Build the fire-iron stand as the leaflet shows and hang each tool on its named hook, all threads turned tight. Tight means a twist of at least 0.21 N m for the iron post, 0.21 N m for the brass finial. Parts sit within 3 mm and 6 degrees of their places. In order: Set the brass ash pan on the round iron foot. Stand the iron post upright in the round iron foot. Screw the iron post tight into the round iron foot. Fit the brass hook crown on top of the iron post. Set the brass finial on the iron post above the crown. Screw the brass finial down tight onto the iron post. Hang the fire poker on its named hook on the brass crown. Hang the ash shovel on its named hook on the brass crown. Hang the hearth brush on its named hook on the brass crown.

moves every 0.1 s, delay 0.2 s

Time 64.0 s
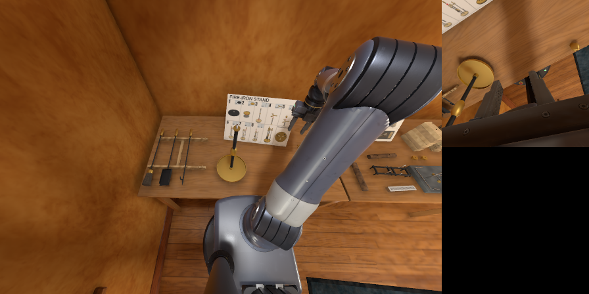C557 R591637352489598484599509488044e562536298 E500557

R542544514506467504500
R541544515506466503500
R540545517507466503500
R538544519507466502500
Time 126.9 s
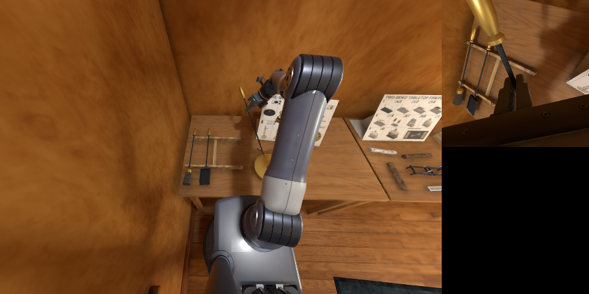C557 R544639399453586519573526563006e552548318 E500557

R555471493512503502500
R555475489511505502500
R557478485511506503500
R556482480510507504500
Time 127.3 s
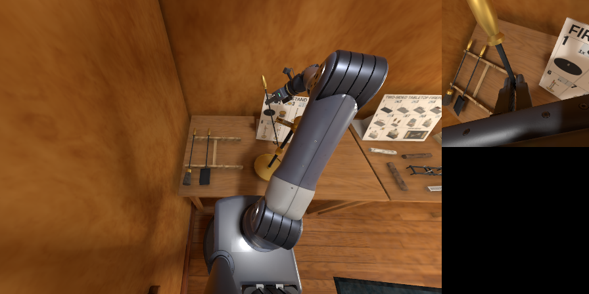C557 R569627396452579538576517563006e562543309 E500557

R554485475509508504500
R553487469508509504500
R549489465508509504500
R545493460507509504500
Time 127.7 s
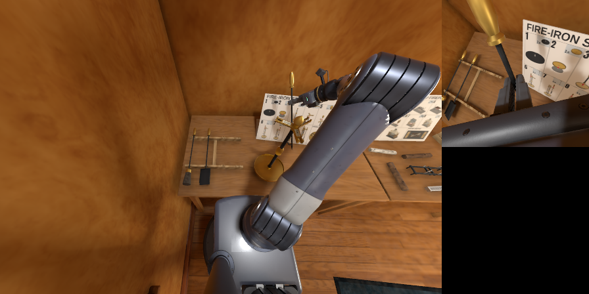C557 R593621385453569554583513555006e572540298 E500557

R540496456507510504500
R533498451507509505500
R525500446507508505500
R513502443507507505500
